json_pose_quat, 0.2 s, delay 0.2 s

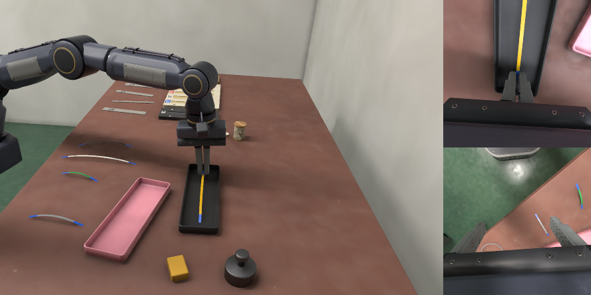R 446 1 201, 0 0 -100, 0 100 0, 110. L 680 411 30, 8 3 -100, -80 -60 -8, 4. Camera 1149 -183 505, -51 72 -48, 80 60 6
{"right": {"position": [0.446, 0.001, 0.201], "rotation": [0.001, 0.000, -1.000, 0.001], "gripper": 0.110}, "left": {"position": [0.680, 0.411, 0.030], "rotation": [0.030, -0.893, 0.447, -0.028], "gripper": 0.004}}

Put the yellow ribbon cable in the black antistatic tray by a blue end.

{"right": {"rotation": [0.000, 0.000, -1.000, 0.000]}, "left": {"position": [0.678, 0.413, 0.018], "rotation": [0.027, -0.894, 0.447, -0.025], "gripper": 0.005}}
